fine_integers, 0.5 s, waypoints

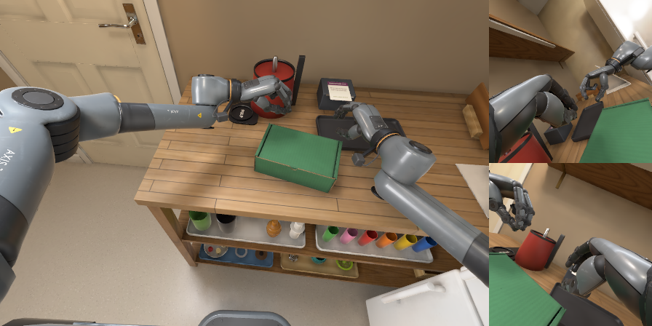R 626 -254 142, 60 26 -75, 77 5 63, 24, tips 17 28 123, 26 69 124, 6 68 124, -13 40 67. L 643 -93 178, 4 -71 -71, -20 69 -70, 0, tips 16 -40 123, 24 -52 125, 6 -51 124, -13 -41 61. Base. Head 2 52. Camera 125 2 591, 61 2 -79, 3 -100 0
62611,-25413,14225,17542,20351,9081,2432,1692,2765,12292,2552,6879,12423,560,6814,12401,-1309,3999,6650,64328,-9337,17808,3068,-28500,11847,0,1619,-4040,12274,2389,-5165,12454,560,-5089,12402,-1333,-4130,6060,0,0,0,343,9092

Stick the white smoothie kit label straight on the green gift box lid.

76342,-32074,15132,17805,15892,6960,2971,1670,2362,12351,2605,7031,12447,560,6963,12435,-1315,4010,6704,64319,-9322,17848,3061,-28498,11856,28,1725,-4301,12243,2391,-4945,12378,560,-5066,12310,-1331,-4179,6032,1,0,1,342,9092
